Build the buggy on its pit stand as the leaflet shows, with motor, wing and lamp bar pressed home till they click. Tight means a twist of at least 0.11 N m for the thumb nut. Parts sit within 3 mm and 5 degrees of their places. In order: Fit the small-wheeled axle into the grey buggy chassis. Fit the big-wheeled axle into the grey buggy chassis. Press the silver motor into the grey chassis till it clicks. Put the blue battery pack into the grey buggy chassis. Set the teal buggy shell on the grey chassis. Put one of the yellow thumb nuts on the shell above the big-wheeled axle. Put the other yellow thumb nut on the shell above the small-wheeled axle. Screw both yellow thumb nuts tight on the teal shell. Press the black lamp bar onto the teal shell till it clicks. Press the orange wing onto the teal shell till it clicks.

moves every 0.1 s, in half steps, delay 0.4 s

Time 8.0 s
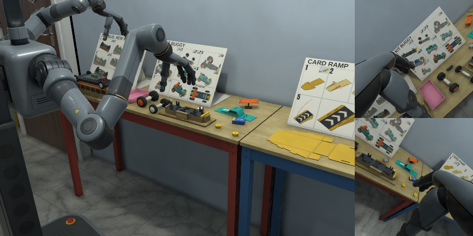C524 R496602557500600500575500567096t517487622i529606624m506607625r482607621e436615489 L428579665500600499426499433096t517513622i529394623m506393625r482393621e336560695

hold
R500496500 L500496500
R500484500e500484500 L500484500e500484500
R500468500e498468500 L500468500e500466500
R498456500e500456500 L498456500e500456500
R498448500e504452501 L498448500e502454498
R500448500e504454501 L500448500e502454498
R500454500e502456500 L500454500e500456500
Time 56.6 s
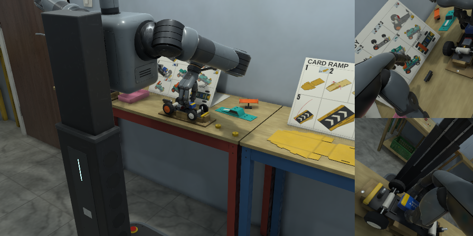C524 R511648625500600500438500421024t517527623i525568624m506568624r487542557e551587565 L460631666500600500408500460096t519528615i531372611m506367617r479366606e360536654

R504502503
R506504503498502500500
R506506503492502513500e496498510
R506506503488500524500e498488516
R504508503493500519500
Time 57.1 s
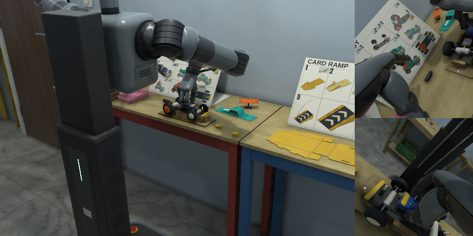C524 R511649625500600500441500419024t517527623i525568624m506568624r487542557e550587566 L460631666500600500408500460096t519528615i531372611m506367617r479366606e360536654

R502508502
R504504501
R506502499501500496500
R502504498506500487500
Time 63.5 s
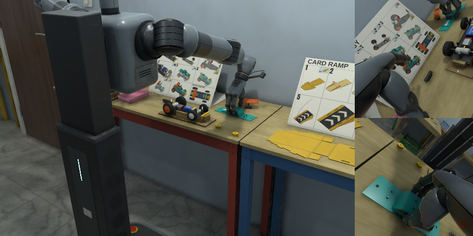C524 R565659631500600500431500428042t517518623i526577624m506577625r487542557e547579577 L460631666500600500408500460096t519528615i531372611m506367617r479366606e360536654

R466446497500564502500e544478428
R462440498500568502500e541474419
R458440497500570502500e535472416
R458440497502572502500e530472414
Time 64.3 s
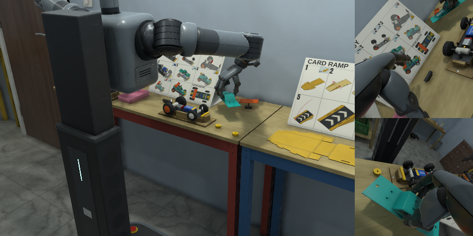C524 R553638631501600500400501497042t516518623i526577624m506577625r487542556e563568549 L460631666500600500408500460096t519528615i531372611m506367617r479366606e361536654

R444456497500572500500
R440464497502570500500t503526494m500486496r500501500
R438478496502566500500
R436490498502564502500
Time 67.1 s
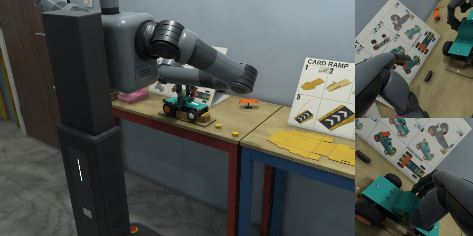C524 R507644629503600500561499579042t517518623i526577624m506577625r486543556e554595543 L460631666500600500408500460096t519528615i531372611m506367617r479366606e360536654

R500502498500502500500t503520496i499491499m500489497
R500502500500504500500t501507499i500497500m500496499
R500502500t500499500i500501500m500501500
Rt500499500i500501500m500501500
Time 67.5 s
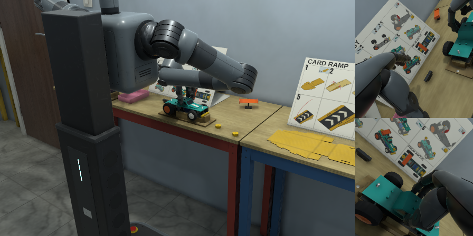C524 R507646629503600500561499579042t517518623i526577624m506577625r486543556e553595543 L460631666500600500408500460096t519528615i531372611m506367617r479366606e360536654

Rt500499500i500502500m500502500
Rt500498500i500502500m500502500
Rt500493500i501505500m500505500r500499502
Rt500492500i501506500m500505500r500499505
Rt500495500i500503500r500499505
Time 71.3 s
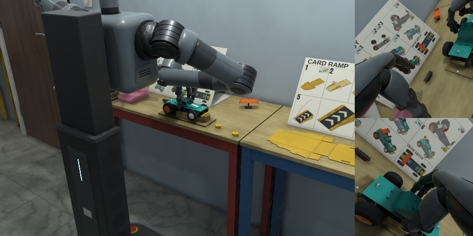C524 R507645629503600500562498578060t516508623i527584625m506584625r487540567e553595543 L462631664500600500408500461096t517510623i529398624m506394625r487460567e363535656

R572474477500484502500 L599492412500512500500t500495500i500503500m500505500e634490539
R592478470500482500500 L599496410500512498500t500501500i500501500m500500499e638498526
R602482467500480500500 L599502410500512498500t500493500i500505500m500503500r500500499e638506513
R605484466500480502500 L597510412500512498500t500500499i500501500m500503500r500499500e640514500
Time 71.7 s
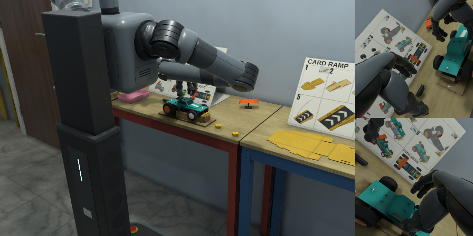C524 R510637627503600500560499580060t516508623i527584625m506584625r487540567e557590538 L476629652500600500406500467066t517495624i527414625m506410625r487460567e385530667

R604486457502478502500 L594520414498512500500t500495500i500503500m500504500e636522487
R601486449502478502500 L594526416498514498500t500502500i500499500m500501500r500500501e628532473
R593486438500480502500 L594534416500514498500
R584484428500480500500 L592540417500512498500m500499500
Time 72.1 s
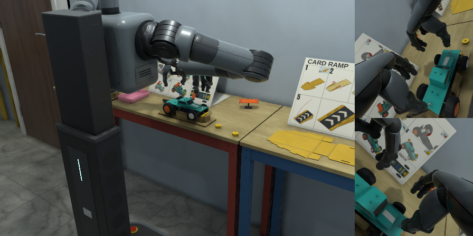C524 R531633621502600499548499588060t516508623i527584625m506584625r487540567e562571517 L498629633500600501403500476057t517489624i527417625m506415624r487460566e417531670

R575486419500480500500 L589550421500512498500e603556449
R568486415500480502500 L580556429500512498500e587556447
R555488420500482502500 L559552448500510498500
R544488428500484502500 L539548468498506498500
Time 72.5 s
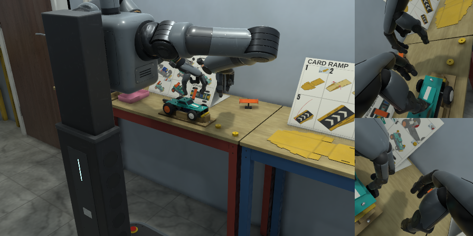C524 R554629606501600500531500595060t516508623i527584625m506584625r487540567e556549499 L522637612499600500401499486057t517490624i527417625m506417624r487460567e444539662

R539490433500484502500 L527544482500506498500
R538492435500486500500 L515542492
R533492442498488500500 L507534497500504500500
R523494455498490500500 L502518498
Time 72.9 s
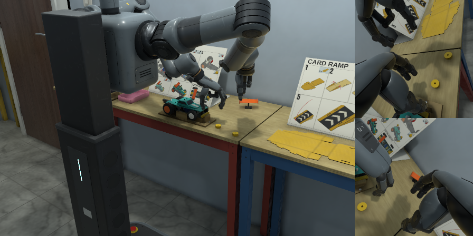C524 R566627590500600500519500598060t516508623i527584625m506584625r487540567e546532490 L535647600499600500400499493058t517490624i527416625m506416624r487460567e458550653

R513496470498492502500
R506498487
hold
hold
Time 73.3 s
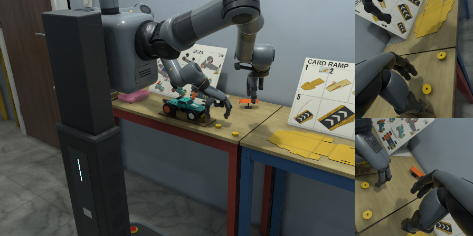C524 R574624577501600501509499600060t516508623i527584625m506584625r487540567e540525488 L538655597499600500400499496058t517490624i527416625m506416624r487460567e461556650

R500500500500500500500
hold
hold
L501512494t500497500i500504500m500504500e505508493
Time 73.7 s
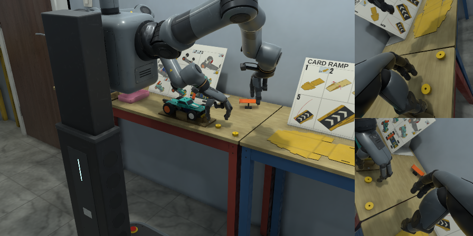C524 R575624574500600500506500600060t516508623i527584625m506584625r487540567e539526487 L538655597500600500400500496058t517490624i527416625m506416624r487460567e460557651

Re500502498 L502524488t500491500i499509500m500509500e508520489
L500530488t500489500i499512500m500512500e505528491
L500530490t500489500i499512500m500512500e503528492
L501522494t500490500i499513500m500512500e505520491
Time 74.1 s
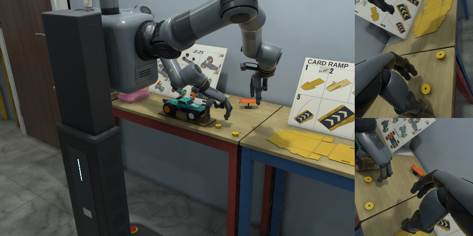C524 R575624574500600500506500600060t516508623i527584625m506584625r487540567e540525487 L538656597500600500400500496057t517490624i527417625m506417624r487460567e461557650

L498516498t500490500i499506500m500510500e501514496
L500506500t500491500i499506500m500505500e498508502
L500502500t500496500m500503500e500502500
Lt500497499i500503499m500502499e500498500
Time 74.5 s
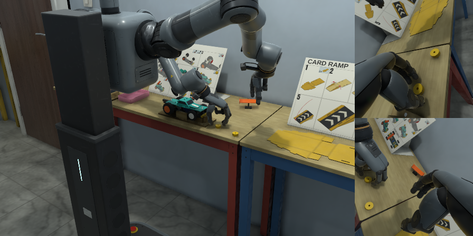C524 R575624574500600500507500600060t516508623i527584625m506584625r487540567e539526487 L538663595499600500400499496028t517477624i525433625m506432625r487460567e462563648

Lt501490497i500506498m500505498r500500497
Lt501484495i499508497m500507497
Lt501485495r500500497
Lt501485495i499509497m500508497r500500497
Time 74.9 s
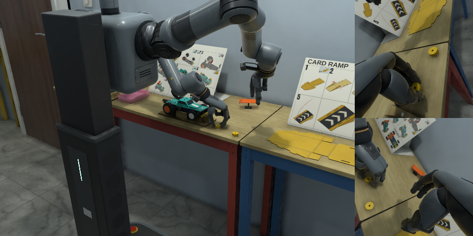C524 R575624574500600500506500600060t516508623i527584625m506584625r487540567e539526487 L538663595500600500400500496018t517472624i525437625m506437625r487460567e462563648

Lt501485495m500509497r500500497
Lt501483495i499510497r500500497
Lt501482494m500509496r500500497
L500498500i499510497
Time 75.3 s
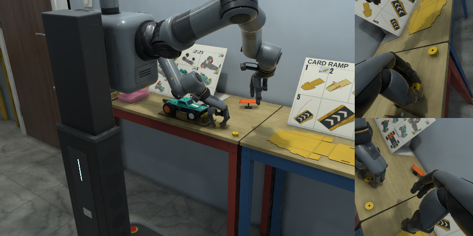C524 R575624574500600500507500600060t516508623i527584625m506584625r487540567e539526487 L538663595500600500400500496015t517469623i525438625m506438624r487460563e462563648

L500486500r500499497
L498472502500498498500
L493456507500488498500e494468511
L484444514498478500500r500499499e494458513
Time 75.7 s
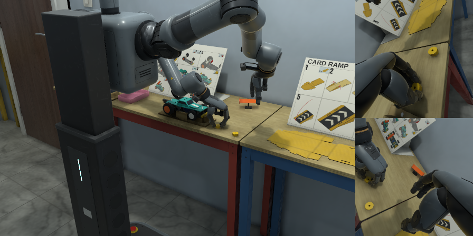C524 R575624574500600500507500600060t516508623i527584625m506584625r487540567e539526487 L538663595500600500400500496015t517469623i525438625m506439624r487460559e462563648

L469432528498468500500e480448525
L454424546500460500500e466444533
L440426559500454500500e456448538
L428432570500450502500t502483495r500499500e447450538
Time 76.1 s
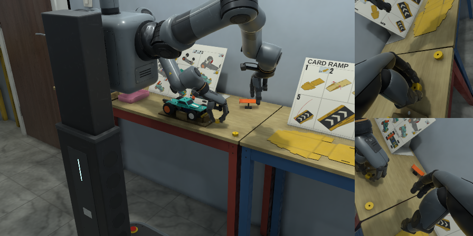C524 R575624574500600500507500600060t516508623i527584625m506584625r487540567e539526487 L537654596501600500401501487015t517469623i525438625m506439624r487458557e461557650

L423440577500448502500e439454539
L419450580500448502500e434462536
L416466584500450502500e428472535
L414480586502450500500t501484495i499509497m500508497e426482533
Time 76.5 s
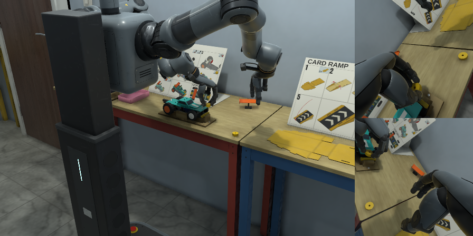C524 R575624574500600500507500600060t516508623i527584625m506584625r487540567e539526487 L524638608501600499411501455015t517469623i525438625m506439624r486458557e451545659

L413500588502448500500e429494529
L416518584500450502500e436504522
L433536566500458502500
L454548546500464502500
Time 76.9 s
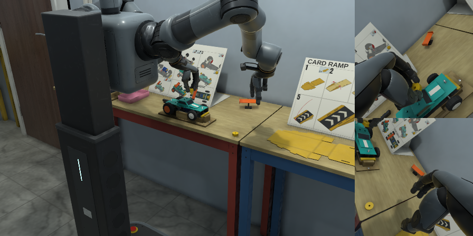C524 R575624574500600500507500600060t516508623i527584625m506584625r487540567e539526487 L506630626501600500434501425015t517470623i525438625m506439624r486457557e434539667

L476548527502474502500
L492538513502482502500
L497522504
hold
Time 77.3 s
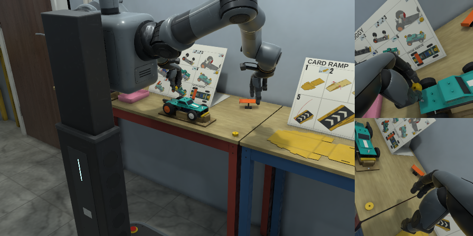C524 R575624574500600500506500600060t516508623i527584625m506584625r487540567e539526487 L491637640501600499462500408015t517470623i525438625m506439624r486457557e424543671

hold
hold
L493504493
R500500500 L486506486t501485496i499508498
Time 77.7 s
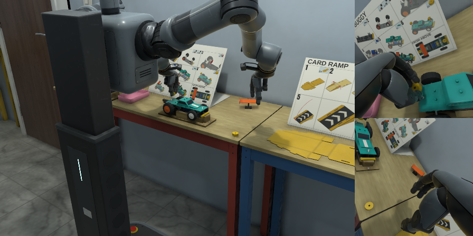C524 R576624574500600500507500600060t516508623i527584625m506584625r487540567e539526487 L490642642500600500469500405015t517470623i525438625m506439624r486457557e426547671

L490510488e506504499
L495512493
L498514498t501486496m500507497
L500514500t501487496
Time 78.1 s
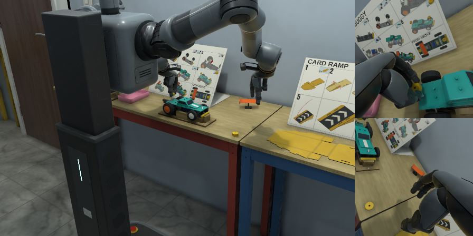C524 R575624574500600500507500600060t516508623i527584625m506584625r487540567e539526487 L489643641500600500469500405015t517470623i525438625m506439624r486457557e426548671

L500514500t501488497i500507498m500506498
L500512500
Lt500489497
Li500506498m500505498
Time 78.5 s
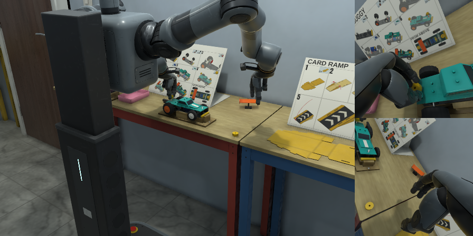C524 R575624574500600500507500600060t516508623i527584625m506584625r487540567e539526487 L488645640500600500469500405015t517470623i525438625m506439624r486457557e427549671

L500502500t500490497
hold
R498502500500498500500t500501500 Lt501489497
R494510501500490500500 Lt501486497i500507498m500506498
R490520500500482500500 Lt501484495i499508497m500507497
